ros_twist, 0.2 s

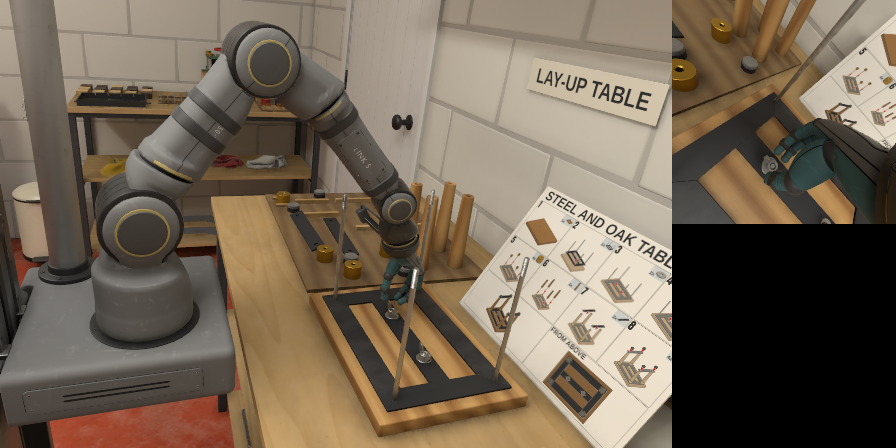R 492 68 71, -30 4 -95, 95 11 -29, 23, tips 13 21 105, 20 57 106, 5 56 105. Base. Camera 90 -668 571, 32 86 -40, 95 -31 9

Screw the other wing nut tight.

twist: {linear: {x: -0.005, y: 0.000, z: 0.000}, angular: {x: -0.01, y: 0.00, z: 2.24}}
gripper: {position: 0.023}
thumb: {thumb_x: 0.000, thumb_y: 0.000, thumb_z: 0.000}
index: {index_x: 0.000, index_y: 0.000, index_z: 0.000}
middle: {middle_x: 0.000, middle_y: 0.000, middle_z: 0.000}
cmd_vel: {linear: {x: 0.000, y: 0.000}, angular: {z: 0.00}}
